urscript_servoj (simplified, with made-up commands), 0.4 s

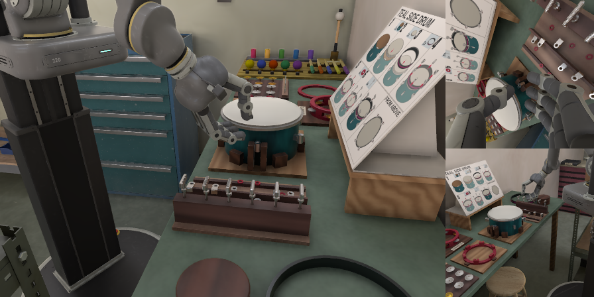R joints -12 34 -12 129 81 50 17, 530 179 181, 24 61 -76, -30 -69 -66, 21, tips 0 -22 174, 30 22 178, 0 22 177, -30 22 177. Torso joints 891. Base. Camera 954 -342 468, -59 65 -47, 75 66 -2
servoj([-0.2166, 0.5848, -0.2080, 2.2527, 1.4073, 0.8736, 0.2915])
rq_move(220)
set_thumb([0.000, -0.022, 0.174])
set_index([0.030, 0.022, 0.178])
set_middle([0.000, 0.022, 0.177])
set_ring([-0.030, 0.022, 0.177])
set_torso([0.891])
set_base([0.000, 0.000, 0.0000])

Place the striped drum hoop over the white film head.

servoj([-0.4138, 0.6090, -0.3877, 2.1109, 1.3508, 0.5953, 0.9542])
rq_move(209)
set_thumb([0.000, -0.027, 0.176])
set_index([0.030, 0.024, 0.178])
set_middle([0.000, 0.024, 0.178])
set_ring([-0.030, 0.024, 0.178])
set_torso([0.890])
set_base([0.000, 0.000, 0.0003])
